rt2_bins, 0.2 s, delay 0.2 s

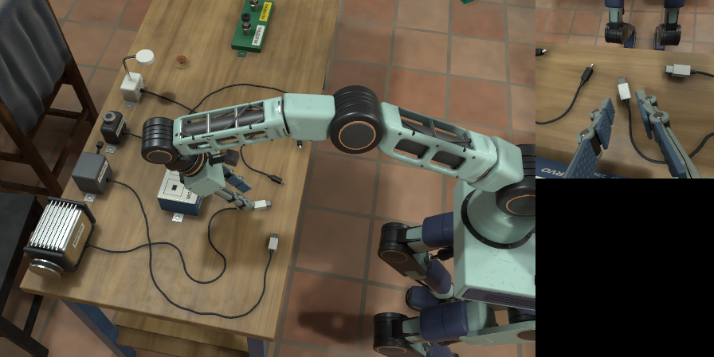R 574 25 69, -48 -18 -86, -35 94 0, 34. Base. Camera 412 605 1107, 10 -52 -85, -99 -17 -1

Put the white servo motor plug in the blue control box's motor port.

0 126 127 125 126 130 128 191 128 128 128
